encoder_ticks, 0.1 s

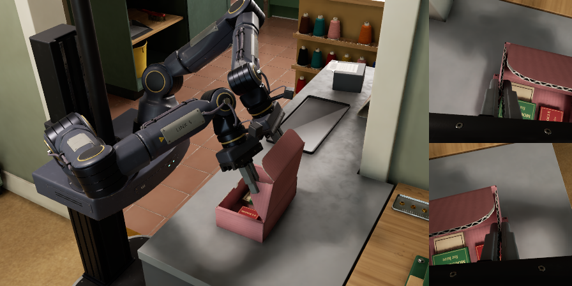R joints 22 65 82 96 -102 92 73, 563 -90 157, 49 -8 -87, -12 -99 2, 3. L joints 13 46 57 97 -84 73 79, 556 91 159, 49 11 -86, 18 -98 -3, 5. Torso joints 517. Base. Camera 1002 -900 888, -47 69 -55, 84 54 -4
2303,2788,2983,3138,886,3100,2880,3,2201,2570,2702,3149,1088,2880,2945,5,517,0,0,2048

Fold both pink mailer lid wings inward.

2304,2789,2985,3136,893,3102,2879,27,2198,2571,2700,3148,1088,2883,2950,28,516,0,0,2048
